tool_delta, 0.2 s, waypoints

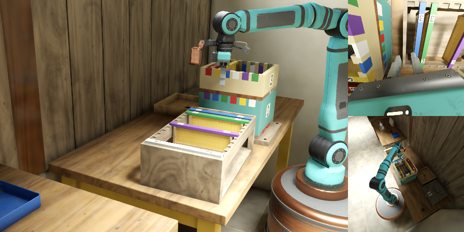R 200 339 1443, 0 100 0, -15 1 -99, 27. Camera 609, 1 32 95, 100 -3 0

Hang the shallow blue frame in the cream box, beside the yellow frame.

R497534547499500520500
